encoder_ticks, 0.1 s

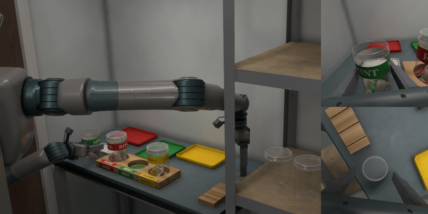R joints 64 95 -88 73 100 -68 -134, 343 -831 72, 0 0 -100, 94 34 0, 103. L joints 18 -2 -66 103 -41 -62 -125, 562 -200 71, 90 -34 -27, -35 -94 0, 79. Torso joints 776. Base. Camera -1295 -773 871, 94 13 -32, 12 -99 -6
2779,3128,1046,2873,3182,1275,524,103,2253,2026,1297,3220,1584,1342,622,79,776,0,0,2048

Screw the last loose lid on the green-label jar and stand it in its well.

2766,3117,1030,2864,3192,1302,521,103,2254,2026,1297,3219,1584,1341,621,65,776,0,0,2048
